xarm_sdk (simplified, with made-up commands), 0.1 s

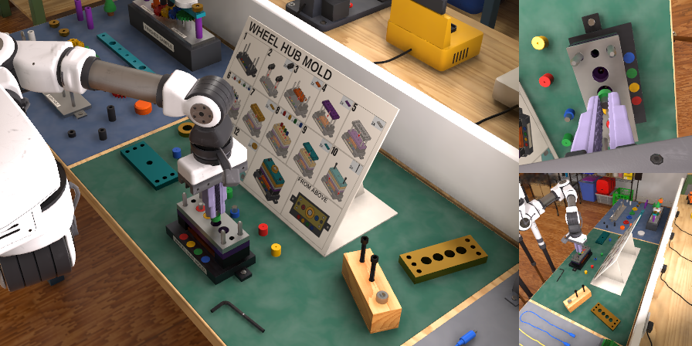R 580 62 984, 0 0 -100, -100 1 0, 9. Base. Camera 56 -748 1861, 47 61 -64, 79 -61 0
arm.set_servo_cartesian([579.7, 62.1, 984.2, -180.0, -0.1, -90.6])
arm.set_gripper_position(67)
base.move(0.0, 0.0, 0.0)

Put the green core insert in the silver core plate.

arm.set_servo_cartesian([579.7, 62.1, 980.2, -180.0, -0.1, -90.6])
arm.set_gripper_position(1)
base.move(0.0, -0.2, 0.0)
